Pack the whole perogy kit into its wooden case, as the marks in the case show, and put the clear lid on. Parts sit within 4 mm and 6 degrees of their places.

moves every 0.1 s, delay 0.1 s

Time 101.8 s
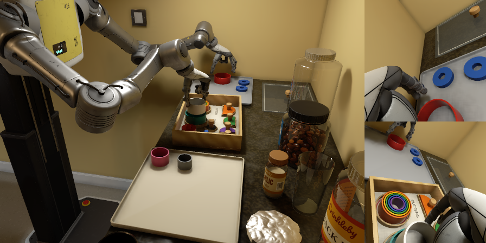C529 R511621504500600500580501559043t512509634i516590635m507548570r489545562e444584415 L551630616500600502402500478099t509507634i526391636m507391636r489457572e444609625

R498502499 L499506499
R499503499 L499507498
R499504499 L498507498
R499507499 L498506499
R498509499 L499505500t500499500i500501500m500501500
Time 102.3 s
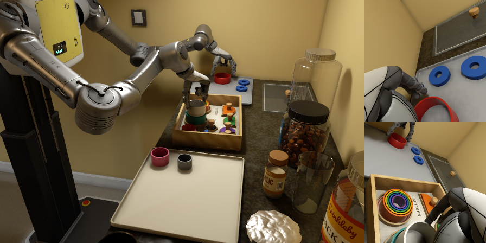C529 R511623504500600500580500559043t512509634i516590635m507548570r489545562e443585415 L551634615500600500402500479099t509507634i526391636m507391636r489457572e443610624

R498510500 L499505500t501495500i500504500m500505500
R498509500t500505500i500495500 L498504499t501492500i500507500m500508500
R499507499t500502500i500498500 L498502499t502490500i500509500m500510500
R499505498t500499500i500501500 L499501499t501496500i500508500m500505500
Lt500501500i500503500m500499500
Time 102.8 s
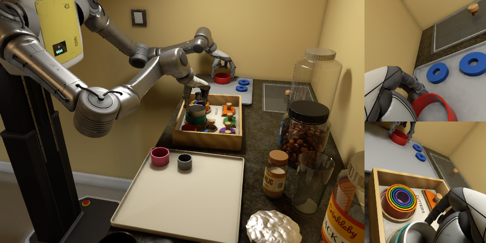C529 R511628504500600500580500559044t512509634i516591635m507548570r489545562e442588416 L551637616500600500402500478083t511499634i526400636m507399635r489457572e442611624

Rt500499500i500501500 Lt500496501i500498500m500501500
Rt500499500i500501500 Lt501489501i500499500m500504500r500500497
Rt499497500i500503500 Lt501490501m500504500
Ri500505500m500499504r500499504 Lt500493500i499502500r500500497
R498498499t500501500i500501500m500500506r500499506 L498497500t500494500m500505500r500500497
